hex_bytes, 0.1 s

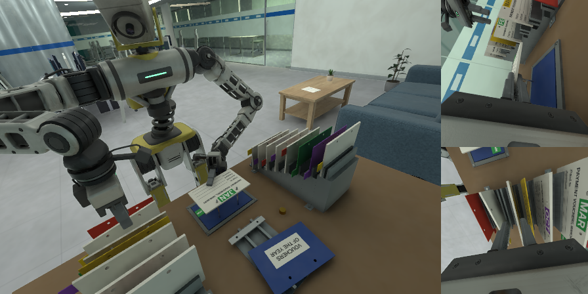R -243 327 271, 0 100 1, 59 1 -81, 25. L -87 467 498, -16 0 -99, 0 100 0, 4. Base. Camera 544, -6 54 84, 99 11 0

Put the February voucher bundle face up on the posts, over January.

7F5808807800800800C55800800800800800800FFF800800800
